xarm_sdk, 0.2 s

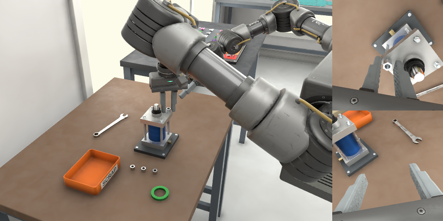R 617 -62 101, 22 83 -50, 97 -26 0, 70. L 530 94 133, 0 0 -100, 63 78 0, 21. Base. Camera -3 776 658, 53 -67 -53, -78 -62 0
right.set_servo_cartesian([616.6, -61.6, 100.9, 179.8, -59.8, 75.3])
right.set_gripper_position(541)
left.set_servo_cartesian([529.8, 93.6, 133.0, 179.9, -0.1, 141.0])
left.set_gripper_position(162)
base.move(0.0, 0.0, 0.0)

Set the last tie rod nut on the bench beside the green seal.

right.set_servo_cartesian([616.3, -61.7, 100.8, 179.8, -59.8, 75.4])
left.set_servo_cartesian([530.0, 93.6, 132.9, 179.9, -0.1, 115.5])
left.set_gripper_position(209)
base.move(-0.1, 0.0, 0.0)
